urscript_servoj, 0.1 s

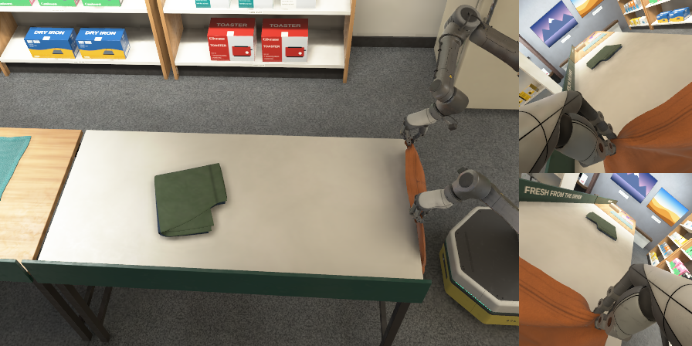R joints 101 53 -86 112 -114 73 -93, 588 -68 163, 4 0 -100, 100 0 4, 0, tips 17 42 134, 26 55 136, 4 53 135, -11 51 131. L joints 91 83 -95 136 51 -62 87, 586 264 162, 4 0 -100, -100 -1 -4, 0, tips 17 -44 134, 26 -58 137, 5 -59 135, -11 -51 132. Torso joints 622. Base. Camera 1007 1275 1693, 8 -60 -79, -100 -7 -4
servoj([1.7702, 0.9202, -1.5074, 1.9464, -1.9883, 1.2795, -1.6297]) # right
rq_move(255) # right
set_thumb([0.017, 0.042, 0.134]) # right
set_index([0.026, 0.055, 0.136]) # right
set_middle([0.004, 0.053, 0.135]) # right
set_ring([-0.011, 0.051, 0.131]) # right
servoj([1.5843, 1.4532, -1.6616, 2.3811, 0.8849, -1.0894, 1.5211]) # left
rq_move(255) # left
set_thumb([0.017, -0.044, 0.134]) # left
set_index([0.026, -0.058, 0.137]) # left
set_middle([0.005, -0.059, 0.135]) # left
set_ring([-0.011, -0.051, 0.132]) # left
set_torso([0.622])
set_base([0.000, 0.000, 0.0000])

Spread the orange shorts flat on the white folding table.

servoj([1.7717, 0.9215, -1.5066, 1.9482, -1.9859, 1.2809, -1.6301]) # right
set_thumb([0.024, 0.087, 0.108]) # right
set_index([0.018, 0.027, 0.121]) # right
set_middle([0.006, 0.042, 0.128]) # right
set_ring([-0.011, 0.052, 0.131]) # right
servoj([1.5861, 1.4552, -1.6609, 2.3835, 0.8876, -1.0907, 1.5207]) # left
set_thumb([0.023, -0.087, 0.108]) # left
set_index([0.019, -0.031, 0.122]) # left
set_middle([0.005, -0.045, 0.128]) # left
set_ring([-0.011, -0.052, 0.131]) # left
set_base([0.043, 0.000, 0.0002])
